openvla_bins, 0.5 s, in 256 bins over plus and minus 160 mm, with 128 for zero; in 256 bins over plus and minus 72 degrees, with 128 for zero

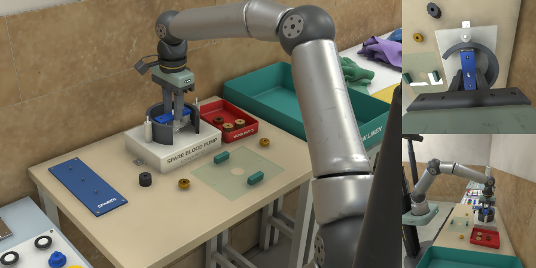R -71 -56 1258, -2 86 52, -67 -40 63, 30. Camera 710, 1 -86 -52

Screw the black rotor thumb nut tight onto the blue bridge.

128 118 121 128 128 128 91
